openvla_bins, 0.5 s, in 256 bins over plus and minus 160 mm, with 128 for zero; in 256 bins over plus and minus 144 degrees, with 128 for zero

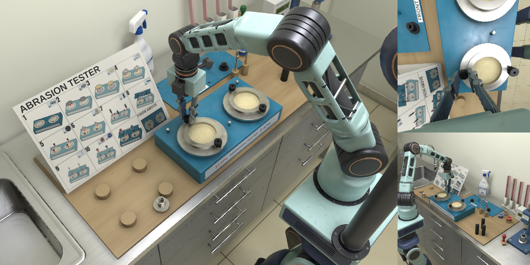R -35 -54 1174, 0 65 76, 83 43 -36, 23. Base. Camera 1002, 1 -65 -76

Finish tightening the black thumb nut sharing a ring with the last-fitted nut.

128 128 128 128 137 140 27 128 128 128
